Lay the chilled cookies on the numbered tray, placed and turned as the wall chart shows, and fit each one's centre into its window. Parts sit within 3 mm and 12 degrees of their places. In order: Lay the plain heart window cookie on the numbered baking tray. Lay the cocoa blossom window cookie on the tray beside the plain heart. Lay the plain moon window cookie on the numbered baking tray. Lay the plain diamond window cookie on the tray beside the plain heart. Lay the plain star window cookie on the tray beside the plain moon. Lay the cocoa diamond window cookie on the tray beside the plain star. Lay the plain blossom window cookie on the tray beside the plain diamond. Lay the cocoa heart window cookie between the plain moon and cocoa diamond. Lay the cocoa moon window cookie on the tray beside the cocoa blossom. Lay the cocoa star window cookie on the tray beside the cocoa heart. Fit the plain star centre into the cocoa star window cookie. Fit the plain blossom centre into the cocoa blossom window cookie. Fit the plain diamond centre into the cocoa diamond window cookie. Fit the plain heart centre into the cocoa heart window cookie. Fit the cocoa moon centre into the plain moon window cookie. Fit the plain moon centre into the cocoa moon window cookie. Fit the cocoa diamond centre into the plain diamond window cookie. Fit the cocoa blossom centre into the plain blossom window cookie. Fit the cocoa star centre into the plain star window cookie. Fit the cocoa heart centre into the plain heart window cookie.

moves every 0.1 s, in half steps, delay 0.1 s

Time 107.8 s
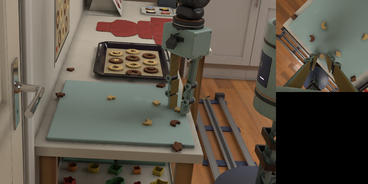C523 R541639567500600500433500574039e565441587

hold
R500500500
hold
hold
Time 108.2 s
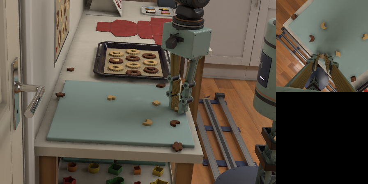C523 R541639567500600500433500574026e564441587

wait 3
R500490500
R498480504
R493468519500504500500
R483466539500508500500
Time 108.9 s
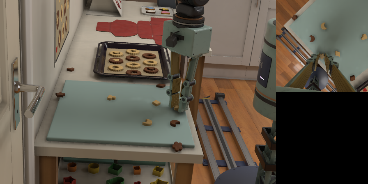C523 R541636568500600500433500575026e566438590

R471474570500510500500
R462484593500512500500
R455496605500514500500
R455498607502516500500
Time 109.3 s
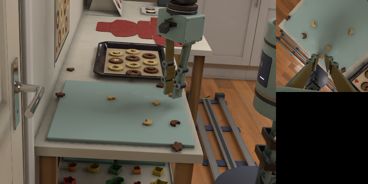C523 R534632583500600499440501580026e561434604

R455500607502516500500
R455500607504514500500
R455500609504514500500
R455502607504514502500
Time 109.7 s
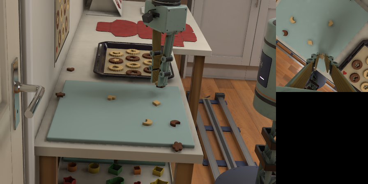C523 R523632608501600498450502586026e553433621

R455500609504514502500
R455500607504516502500
R455502607504516500500
R457504605504514500500
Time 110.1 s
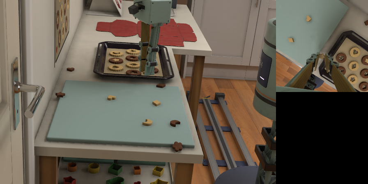C523 R515632627501600498458502591026e546434639

R460508595504512502500
R467514578504510502500
R479524550504508502500
R490526525
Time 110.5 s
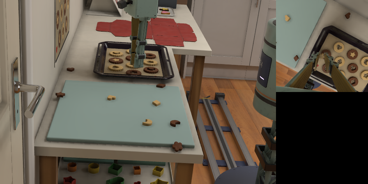C523 R507634645501600498466502594026e541437651

R498518506
R500506502504500502500
hold
hold
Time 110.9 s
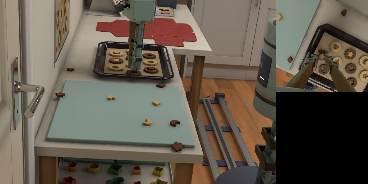C523 R507637647500600499467501594026e540439651

R500510498
R500518498
R500518500
R500510500
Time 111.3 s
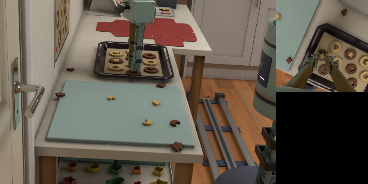C523 R507639647500600500467500594026e538441650

R500506500
R500506500
hold
hold
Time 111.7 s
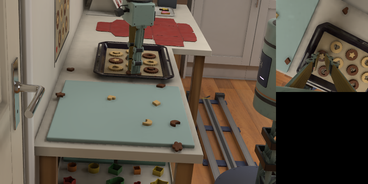C523 R507640647500600500467500594026e537442650

hold
R500500500500500500507
hold
hold
hold
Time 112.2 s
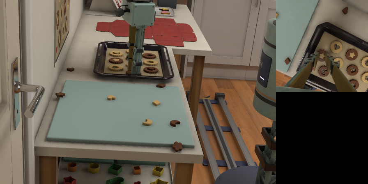C523 R507640647500600500467500594033e537442650

R498498500
R498492500
R501480492500498500500
R506464478500492500500
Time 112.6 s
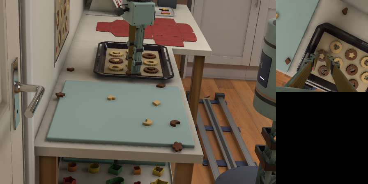C523 R507639647500600500466500594033e538440650

R515462449500486500500
R520472418500480500500
R525486398500476500500
R529494392500476498500
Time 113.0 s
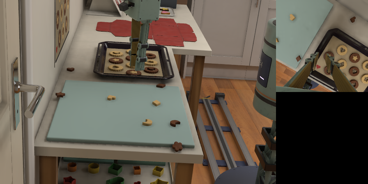C523 R510632632499600501454499589033e545435639

R529498390498476498500
R528500388498476498500
R529500390498476498500
R529502390498476498500
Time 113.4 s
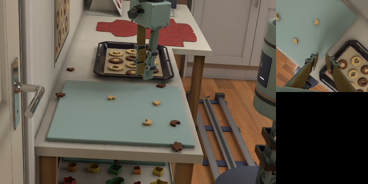C523 R516632609500600502440498580033e551435621

R529502390496476498500
R529502390496476498500
R527504398496478498500
R522510410496480498500
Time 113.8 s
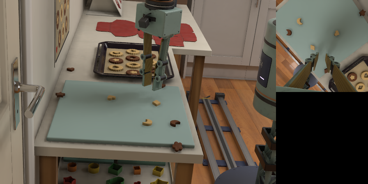C523 R522632587500600502427498569033e557436605

R518514435496486498500
R510520463496492498500
R505518484496496500500
R502512494496498500500
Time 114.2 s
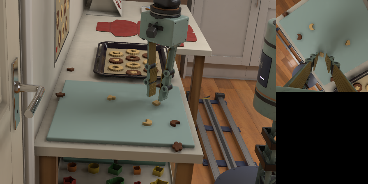C523 R525636577500600501422499563033e558440598

hold
hold
R498508500
R498514500
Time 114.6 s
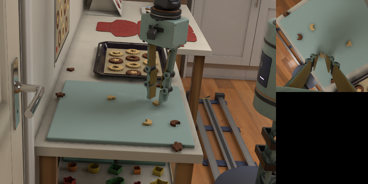C523 R525636577500600500422500563033e557440598

R498516500
R500512500
hold
R500504500
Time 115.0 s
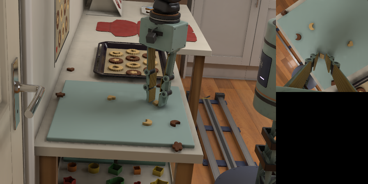C523 R525639577500600500422500563033e555442597

hold
R500502500500500500485
hold
hold
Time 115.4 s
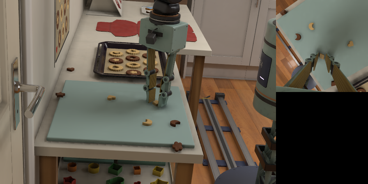C523 R525639577500600500422500563031e555442597

hold
hold
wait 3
R500490500
R500478504
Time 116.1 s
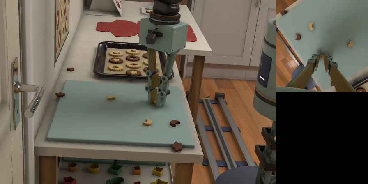C523 R525639577500600500422500563020e556442597

R501468520500508500500
R499466542500520500500
R499474576500530500500
R499484600500536498500
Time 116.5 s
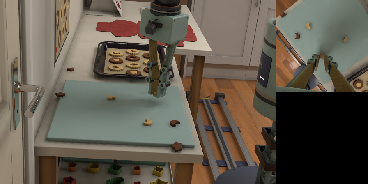C523 R525632586499600500430500572020e558436605

R498494612500538498500
R498498616502540500500
R498500616502540500500
R500500616502540500500
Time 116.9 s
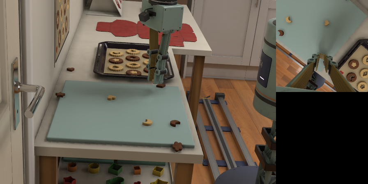C523 R524632609500600499453501588020e553433622

R498502616504540498500
R500500616504538498500
R498500616504538500500
R500500616504540500500
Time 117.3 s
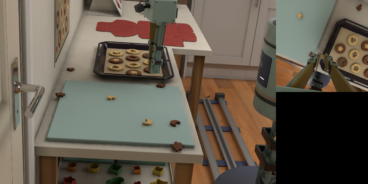C523 R523632634500600498480501598020e549432640

R498502616504540500500
R498502616504538498500
R500500616504538500500
R498500616504538500500
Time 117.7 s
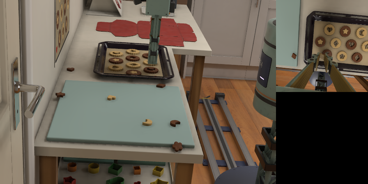C523 R523632658500600499509501600020e547431659

R498500616502538500500
R496500617502538500500
R498502616504538500500
R500504614504536498500
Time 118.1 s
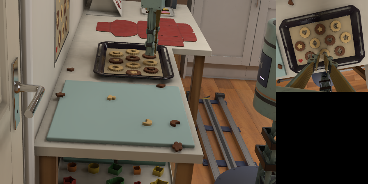C523 R522632681500600498537502593020e548432679

R499510602504532498500
R500514584504528500500
R500522554506520500500
R500526528506512500500
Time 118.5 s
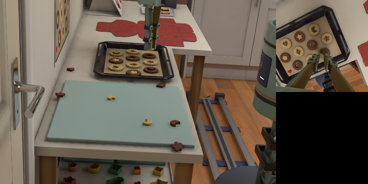C523 R522634699500600498555501584020e547435693

R499518508
R498508502
hold
hold
